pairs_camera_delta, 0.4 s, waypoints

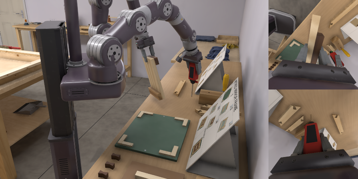R 339 -106 1341, 30 74 61, -67 -29 69, 46. L 90 -178 1393, 30 92 26, 93 -34 15, 37. Base. Camera 659, 0 -92 -39

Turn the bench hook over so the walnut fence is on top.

R: position x=-1 y=-1 z=-1 grip=-10 | L: position x=-1 y=+15 z=+3 rotation rx=+5.3 ry=+25.0 rz=-3.1 grip=-37 | base forward=+0 left=+0 turn_left=+0.0
